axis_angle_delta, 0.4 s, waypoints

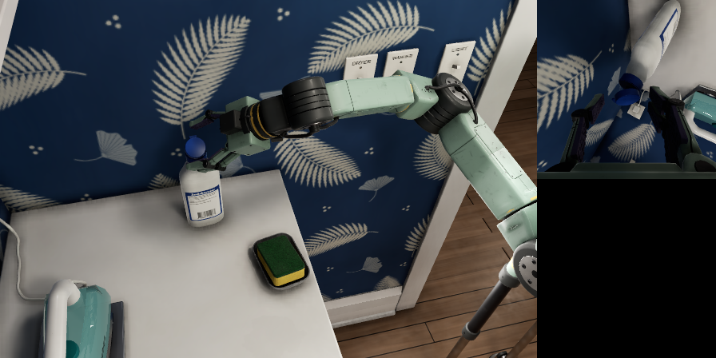R 814 -316 233, 69 -42 -59, 11 87 -48, 70. Camera 835 350 848, -15 -66 -73, -98 22 0

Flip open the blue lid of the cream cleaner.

position: 0.2 0.0 0.2; rotation: 0.98 0.21 0.00 7.8
